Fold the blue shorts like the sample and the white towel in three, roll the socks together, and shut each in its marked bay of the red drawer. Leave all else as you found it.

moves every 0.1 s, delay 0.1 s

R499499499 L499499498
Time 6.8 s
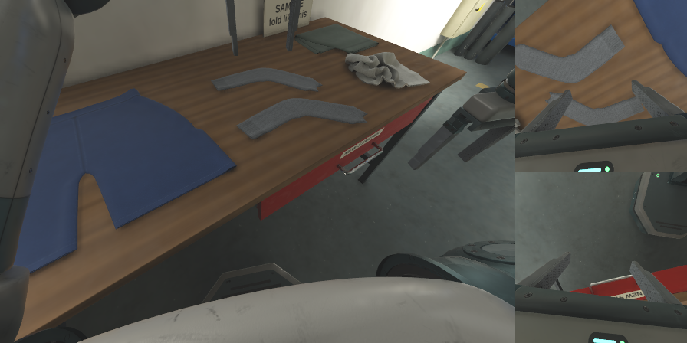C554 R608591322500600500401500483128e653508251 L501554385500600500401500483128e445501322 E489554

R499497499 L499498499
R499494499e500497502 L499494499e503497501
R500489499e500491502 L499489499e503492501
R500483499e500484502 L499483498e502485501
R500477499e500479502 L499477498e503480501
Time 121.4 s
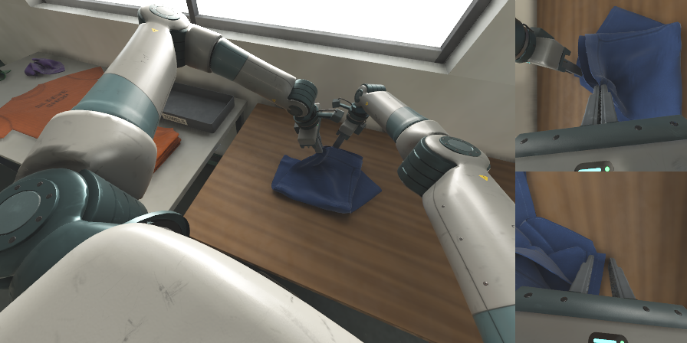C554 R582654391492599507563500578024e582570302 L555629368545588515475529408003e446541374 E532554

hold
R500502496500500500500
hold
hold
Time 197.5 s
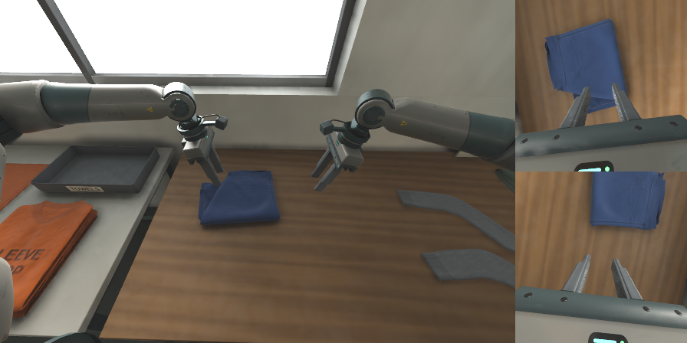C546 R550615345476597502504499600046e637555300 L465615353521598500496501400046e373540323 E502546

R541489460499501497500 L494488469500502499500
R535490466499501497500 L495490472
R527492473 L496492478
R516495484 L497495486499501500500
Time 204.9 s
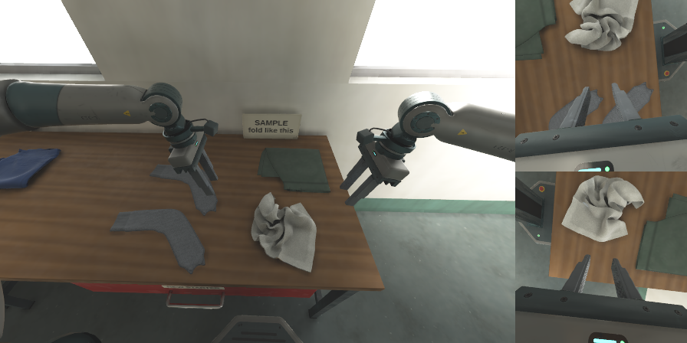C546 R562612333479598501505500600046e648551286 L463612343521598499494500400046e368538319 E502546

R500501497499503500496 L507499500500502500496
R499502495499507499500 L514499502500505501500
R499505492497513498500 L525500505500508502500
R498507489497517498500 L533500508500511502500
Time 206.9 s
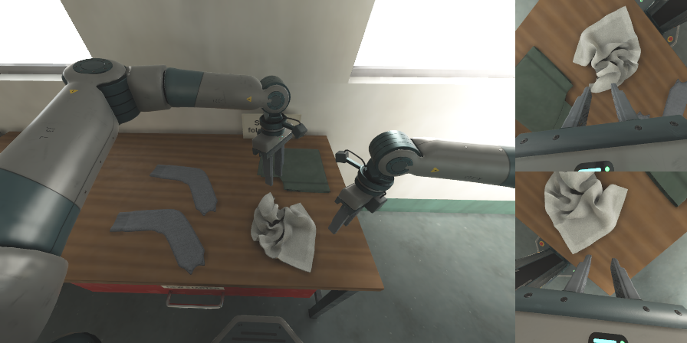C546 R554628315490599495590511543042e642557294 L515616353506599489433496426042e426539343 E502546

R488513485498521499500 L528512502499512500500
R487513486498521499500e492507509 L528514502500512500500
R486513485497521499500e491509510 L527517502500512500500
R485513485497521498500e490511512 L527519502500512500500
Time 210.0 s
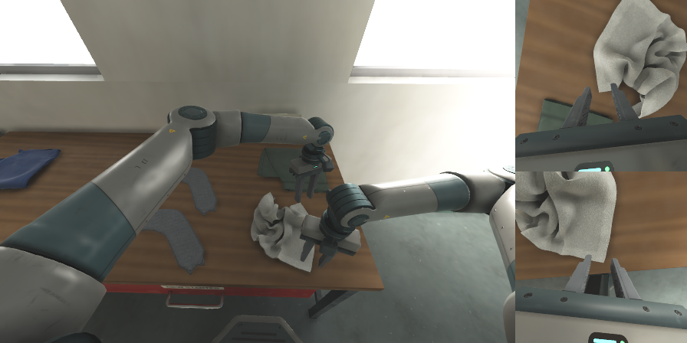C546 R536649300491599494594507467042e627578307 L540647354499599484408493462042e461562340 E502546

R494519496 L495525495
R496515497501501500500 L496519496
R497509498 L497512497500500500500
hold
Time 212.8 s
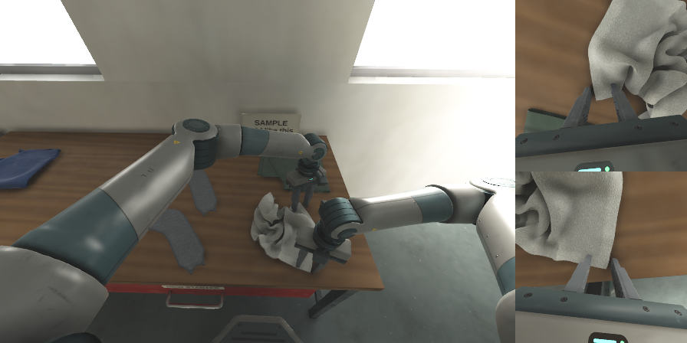C546 R534658299491599494594507467007e625584306 L539657353499599485408493462007e461568340 E502546

R498502499500500500500 L497502498
R497502499 L497502498
R497502500 L496502498
R496502500 L495502497
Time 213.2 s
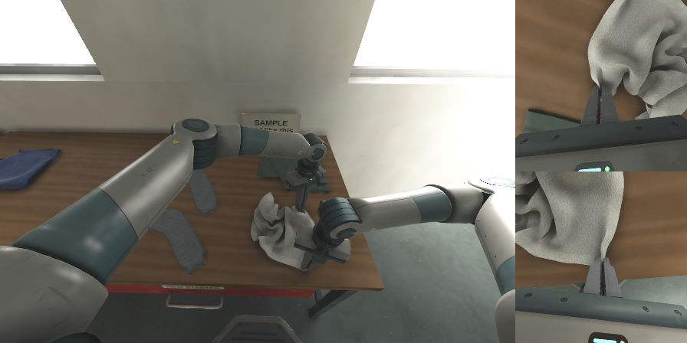C546 R534658299491599495594507467005e624584306 L538657353499599485408493462005e460568340 E502546

R496501500
R495502500 L495502497
hold
R496501500 L496502498
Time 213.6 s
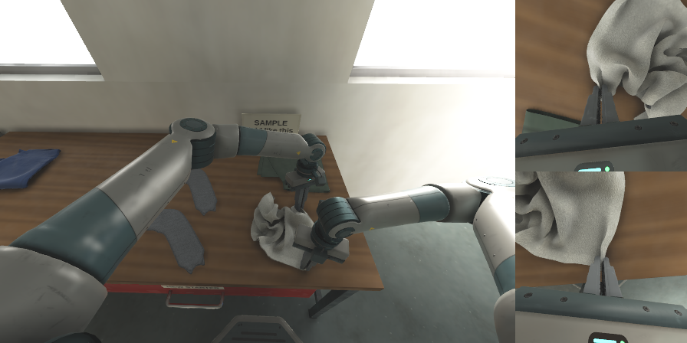C546 R533658300491599495594507467005e623585307 L537657352499599485408493462005e459568340 E502546

hold
hold
R498502499
R499502499
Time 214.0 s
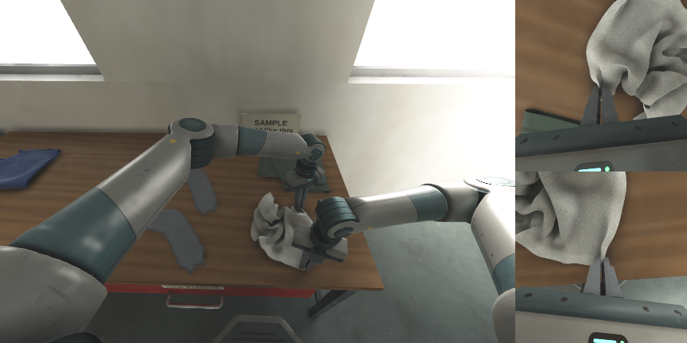C546 R533658300491599495594507467005e623585307 L537657352499599485408493462005e458568341 E502546

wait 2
R499495501499498500500 L497496502
R499488504499496500500 L497489506500500499500
R499476508498494500500 L495476511
R500465510498492500500 L493465513501501498500
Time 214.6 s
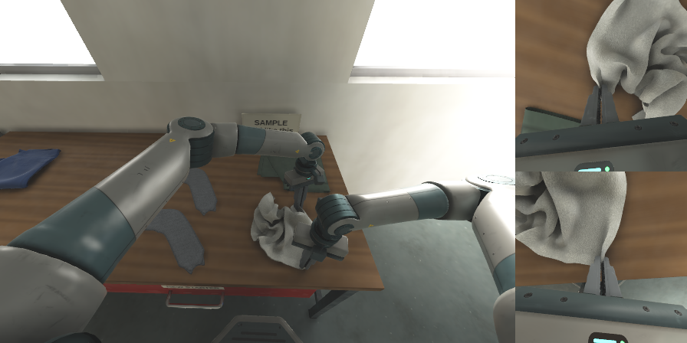C546 R533653301491599493595507471004e623582308 L536653354500599485408494462005e457567341 E502546

R500458511499492500500 L490458513501501498500
R501456511499492500500e502465509 L489456511501501498500
R501456511499492500500e501465508 L489456509
R501456512499491500500e502465507 L488456507501500498500
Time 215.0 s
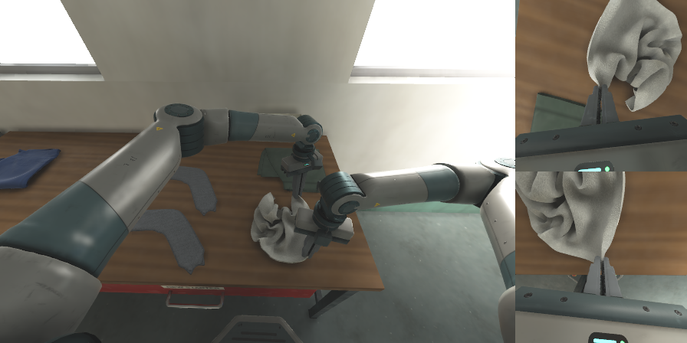C546 R534641305491599491597507479004e624571311 L534641358502599486407496463005e452558342 E502546

R502457512501487500500e503468505 L488457505502497498500
R505458511503484500500e505469502 L486458505504493499500
R508458511505481500500e507467499 L485458504504491499500
R511457510506481500500 L484457504504491500500
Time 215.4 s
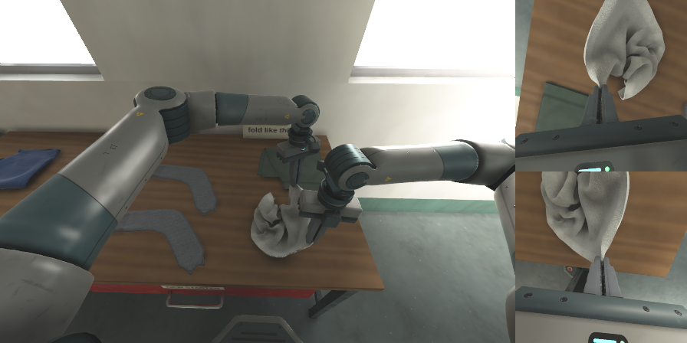C546 R536625309492599493600508498004e625560312 L529625360504599490410500457005e446549343 E502546

R512457510506482500500 L483457503504491499500
R513457510505483500500 L482457503504491500500
R513457511504483500500 L482457503504491499500
R513457511504484500500 L482456503504492500500
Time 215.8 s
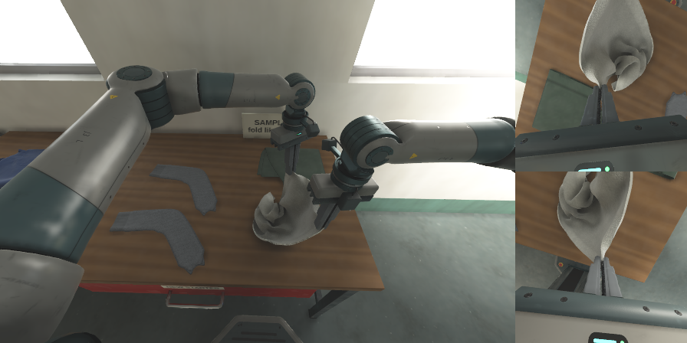C546 R540612313493600497598508516004e629550309 L524613362506600495414502449005e438539343 E502546

R513457511505484500500 L482457503503492499500
R513457511505484500500 L482457502503492499500
R512457511505483500500 L482457501504492499500
R511457512505483500500e508478489 L481457501504491500500e483471493
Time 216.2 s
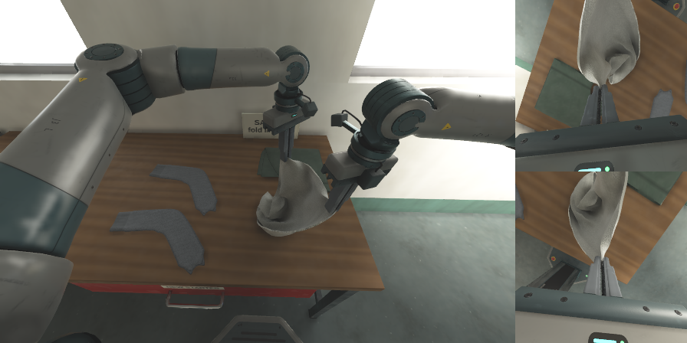C546 R545598317493600501594507534004e632542305 L519598363507600499419505442005e431531342 E502546

R509457514505483500500e505478491 L482456501504490499500
R508457515506483499500 L482456501504489499500
R507457517507483498500 L483457498505488498500
R506457518508483497500 L482457497505487498500
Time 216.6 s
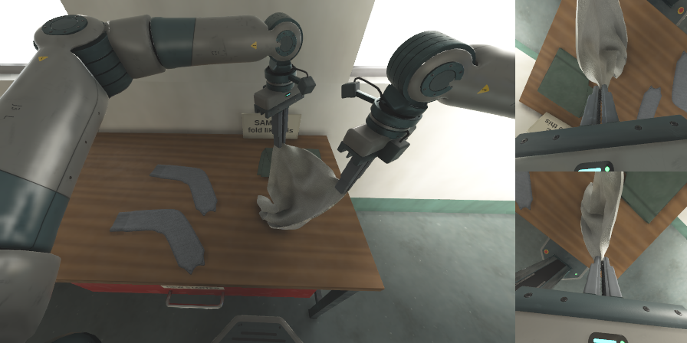C546 R548582323493599507584503554004e634535302 L512583364508599506428510431005e425521339 E502546

R505457519508483497500 L483457495505486497500
R505458519507483496500 L482457494505486497500
R505458520507483496500 L483458492505487497500
R505458521507483497500e496476496 L483458491504487498500
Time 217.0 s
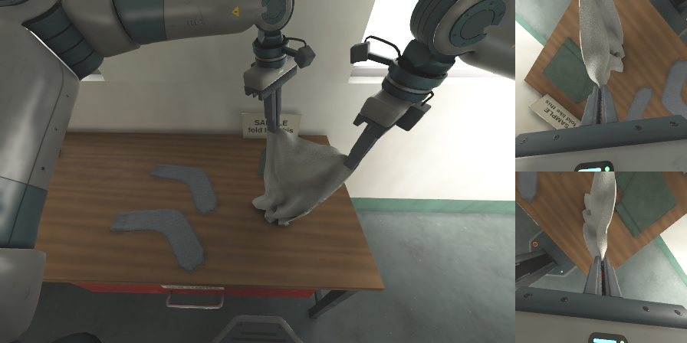C546 R550570329494599513573496568004e633529302 L508570362510599513438516423005e418512335 E502546

R504458521508483497500e497472493 L483458490504487498500
R504458521508483497500e497472492 L483458490505486498500
R504458520509483497500e497471490 L484458489505485497500
R503458520509482496500e496474492 L485458489505485497500
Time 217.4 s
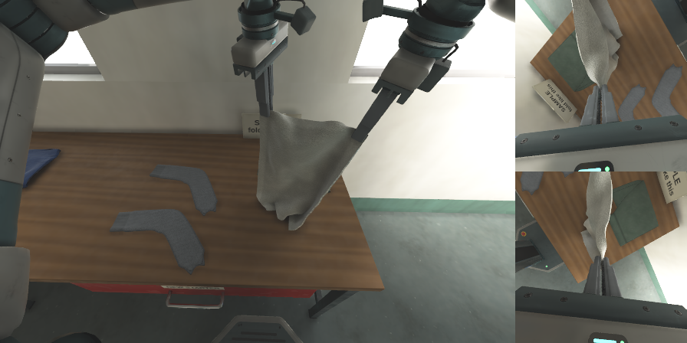C546 R552555337494598521557486581004e632520300 L502555359510597520454523414005e413503330 E502546

R502458519509482496500e496478494 L486459491505485497500
R500459518509481496500e495483497 L487460491506485497500
R500458517508483496500e493477494 L488459492505485496500
R500457516508485495500e491474494 L488457492505486496500
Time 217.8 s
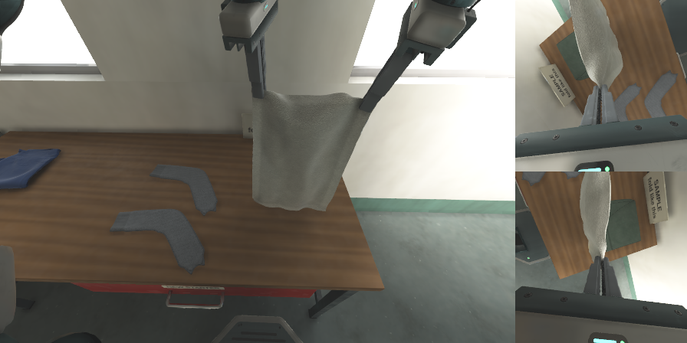C546 R553543343493596528540477589004e630512297 L498543357510596527468529410005e409495324 E502546

R499455515507486495500e490472493 L489455492505487495500
R498455514508486494500e489470492 L489455492505487495500
R497455514508485494500e489473493 L490455493505485495500
R497456513509485494500e489477495 L491456493505484495500
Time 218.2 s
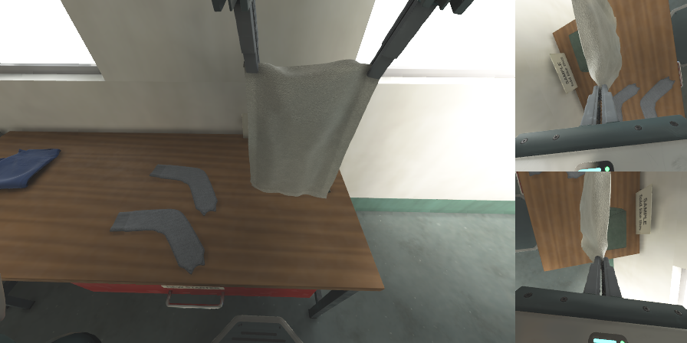C546 R553529348494594534523468592004e627502294 L495529355510594534484535408005e407487318 E502546

R497463510508486495500e491480494 L493463494505486495500
R497472506507489495500e493482492 L495472495505489496500
R497483503504493497500e496487492 L497483497
L498492498502496499500
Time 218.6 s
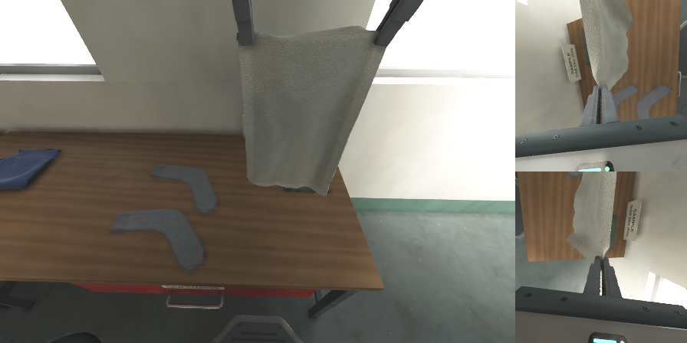C546 R552518351494591541508460591004e624496292 L493518354510591540499540408005e406481313 E502546

L499497499
R499499499501499500500
hold
hold
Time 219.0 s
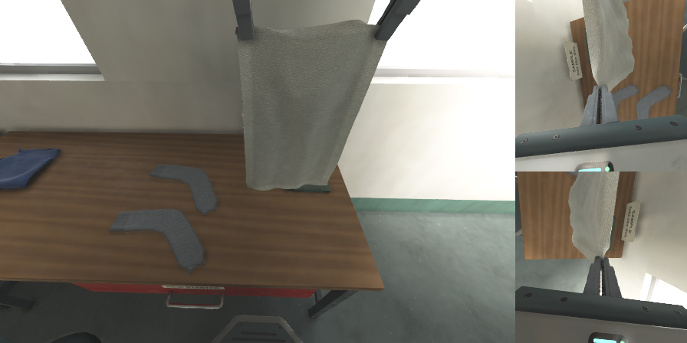C546 R552518351494591541507459591004e624495291 L493518354509591540500540409005e407481312 E502546

hold
hold
hold
hold
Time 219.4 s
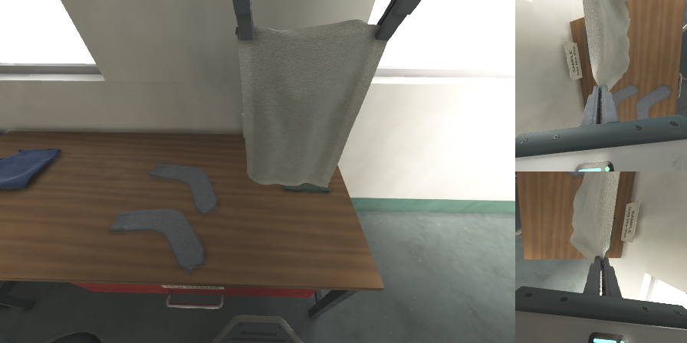C546 R552518351494591541507459591004e624495291 L493518353509591540500540409005e407481312 E502546

hold
hold
hold
hold
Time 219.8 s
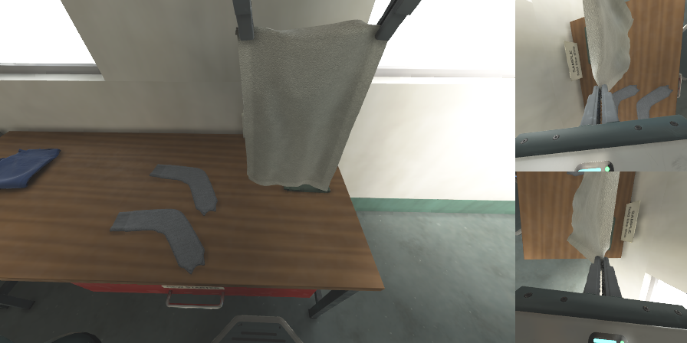C546 R552518351494591541507459591004e624495291 L493518354509591540500540409005e407481312 E502546

hold
hold
hold
hold
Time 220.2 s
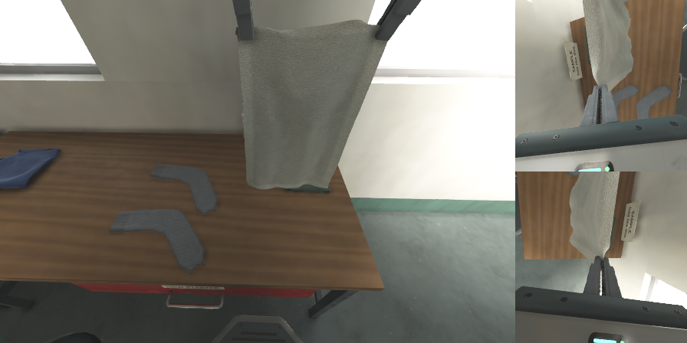C546 R552518351494591541507459591004e624495291 L493518354509591540500540409005e407481312 E502546

hold
hold
hold
hold
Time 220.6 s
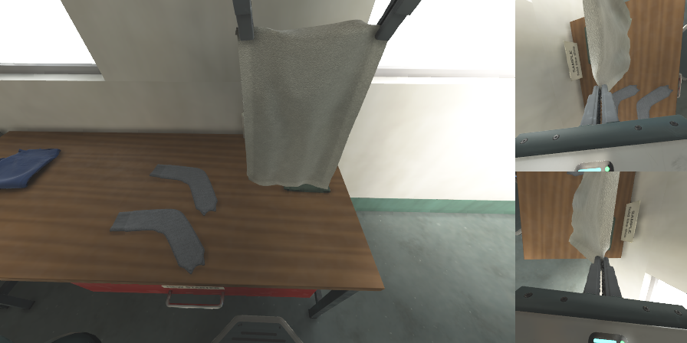C546 R552518351494591541507459591004e624495291 L493518354509591540500540409005e407481312 E502546

hold
hold
hold
hold
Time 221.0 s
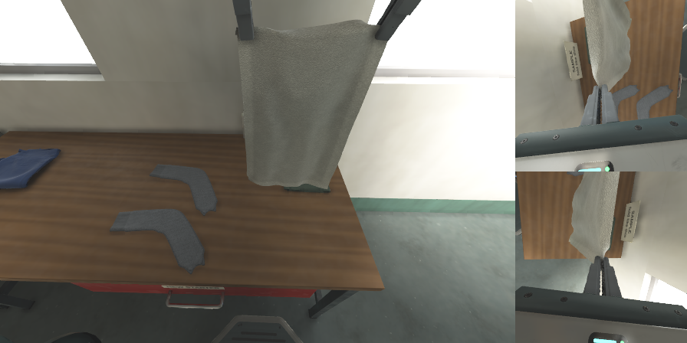C546 R552518351494591541507459591004e624495291 L493518354509591540500540409005e407481312 E502546

hold
hold
hold
hold
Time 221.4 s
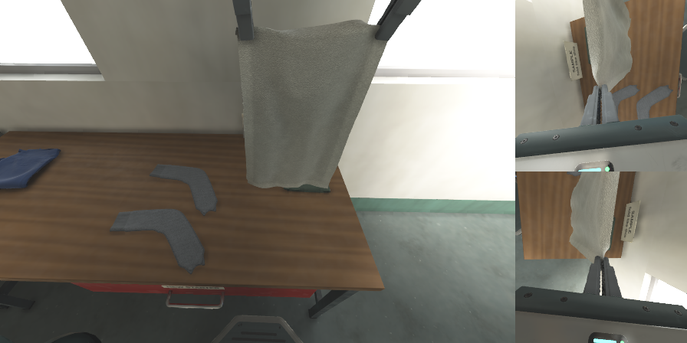C546 R552518351494591541507459591004e624495291 L493518354509591540500540409005e407481312 E502546

hold
hold
hold
hold
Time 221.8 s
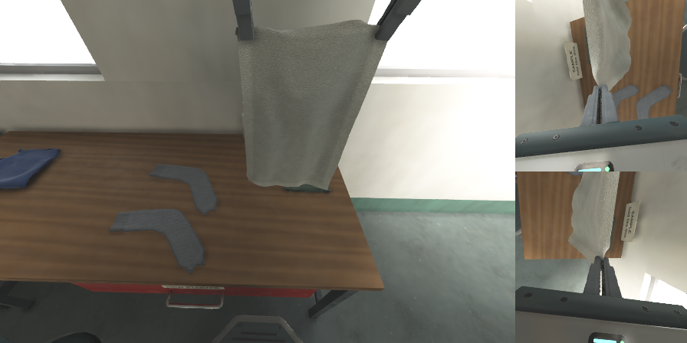C546 R552518351494591541507459591004e624495291 L493518354509591540500540409005e407481312 E502546

hold
hold
hold
hold
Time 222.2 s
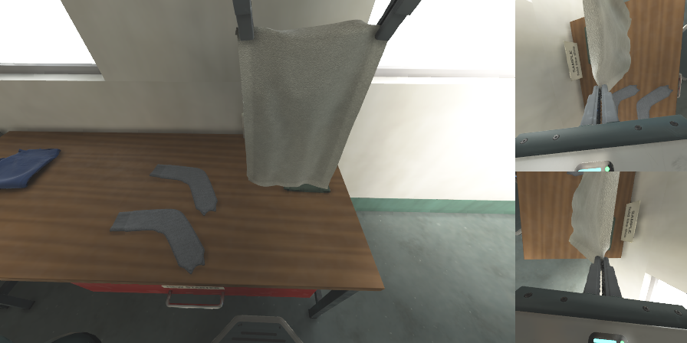C546 R552518351494591541507459591004e624495291 L493518354509591540500540409005e407481312 E502546

hold
hold
hold
hold
B500503500
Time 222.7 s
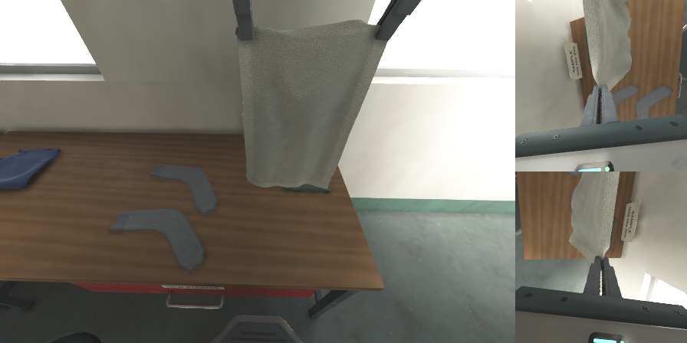C546 R552518351494591541507459591004e624495291 L493518354509591540500540409005e407481312 E502546

B500508500
L498499499500500499500 B500515500
R496498498 B500522500
R496498498500500499500 B500528500
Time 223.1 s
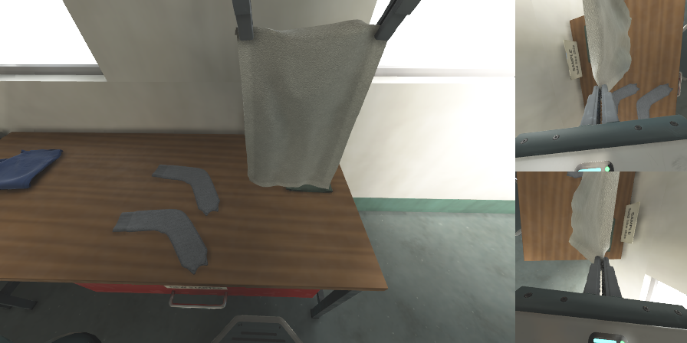C546 R552518351493591541507459591004e623495291 L493518354509591540499540409005e405481312 E502546

B500534499
B500539499
R499499499 B500544499
B500549500
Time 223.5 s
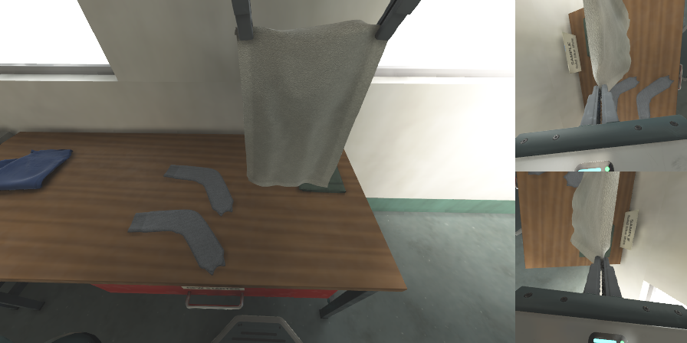C546 R552518351494591541507459591004e624495291 L493518354510591540500540408005e406481312 E502546

B500554499
B501558499
B501562499
B500566500
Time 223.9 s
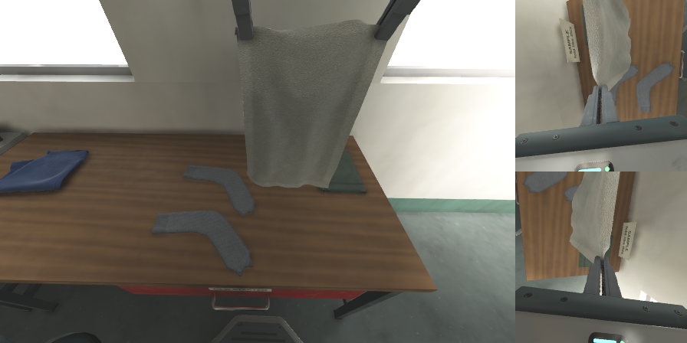C546 R552518351494591541507459591004e627495291 L493518354510591540500540408005e409481312 E502546

B500569499
B500572499
B500574499
B500575500
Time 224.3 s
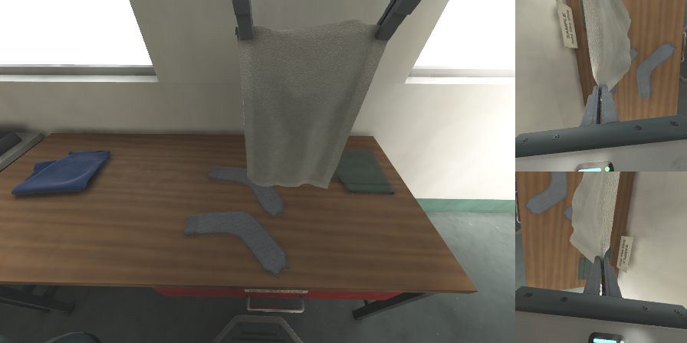C546 R552518351494591541507459591004e624495291 L493518354510591540500540408005e406481312 E502546

B501576499
B501576499
B500577499
B500576499
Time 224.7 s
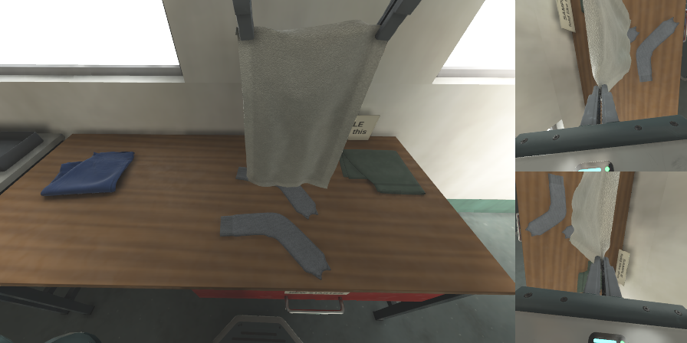C546 R552518351494591541507459591004e624495291 L493518354510591540500540408005e406481312 E502546

B500575499
B500573499
B500571499
B500568499
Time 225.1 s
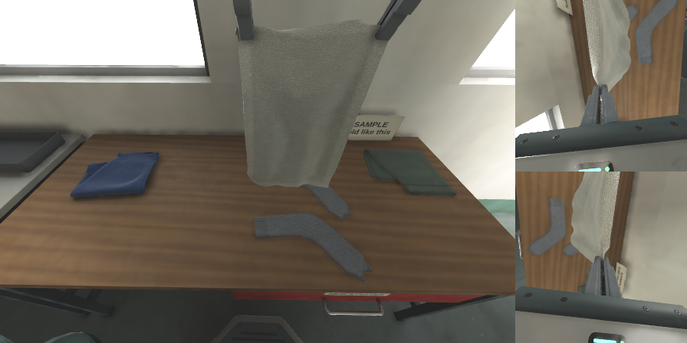C546 R552518351494591541507459591004e625495291 L493518354510591540500540408005e407481312 E502546

B500565500
B500562500
B501558499
B501554499
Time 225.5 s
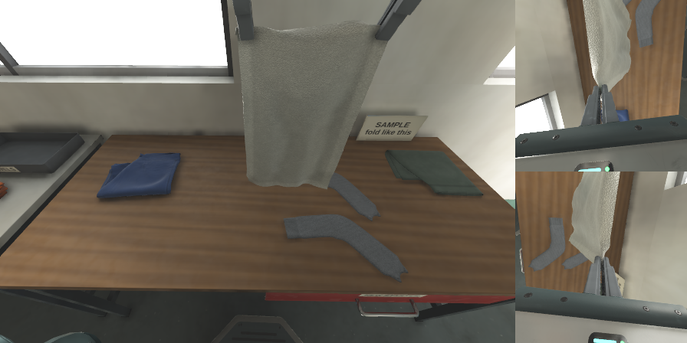C546 R552518351494591541507459591004e625495291 L493518354510591540500540408005e407481312 E502546

B500549499
B500544500
B500538500
B500532500
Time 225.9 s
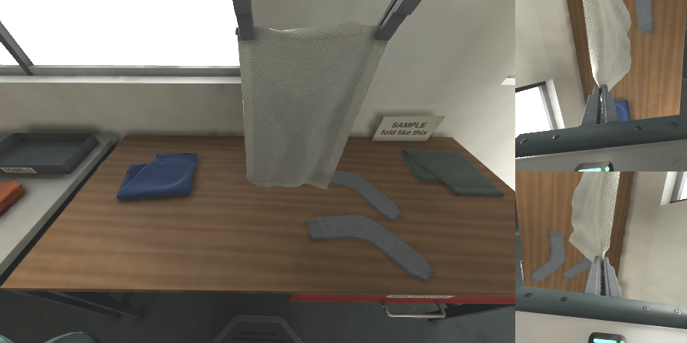C546 R552518351494591541507459591004e625495291 L493518354510591540500540408005e407481312 E502546

B500526499
B500521499
B500515500
B500508500
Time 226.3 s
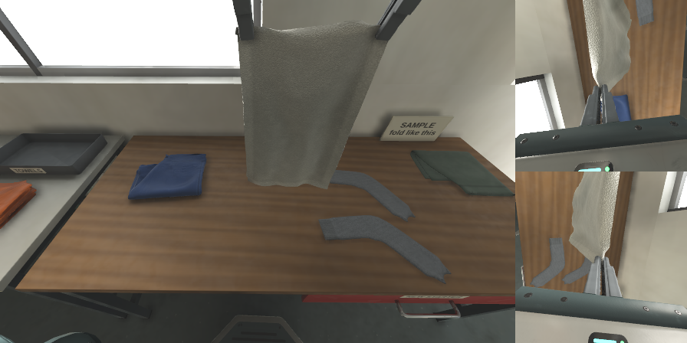C546 R552518351494591541507459591004e625495291 L493518354510591540500540408005e407481312 E502546

hold
hold
hold
hold
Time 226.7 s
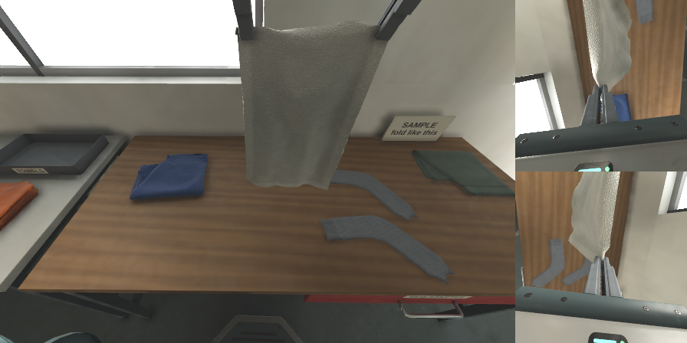C546 R552518351494591541507459591004e624495291 L493518354510591540500540408005e406481312 E502546

hold
hold
hold
hold
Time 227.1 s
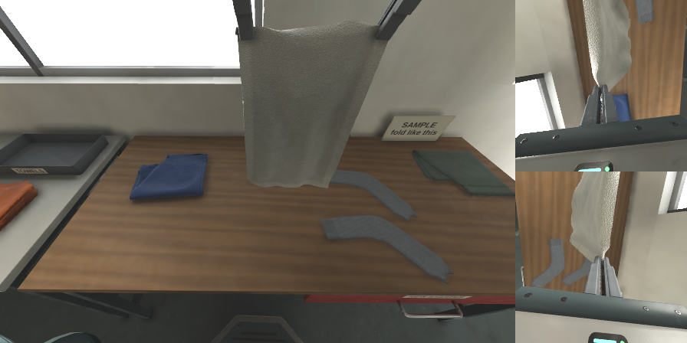C546 R552518351494591541507459591004e624495291 L493518354510591540500540408005e407481312 E502546

hold
hold
hold
hold
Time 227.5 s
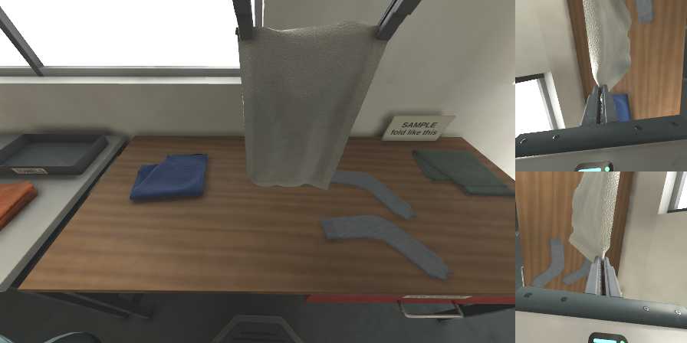C546 R552518351494591541507459591004e624495291 L493518354510591540500540408005e406481312 E502546

hold
hold
hold
hold
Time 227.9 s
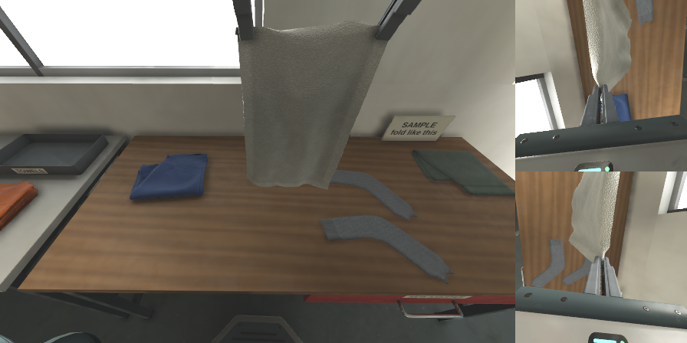C546 R552518351494591541507459591004e624495291 L493518354510591540500540408005e406481312 E502546

hold
hold
hold
hold
hold
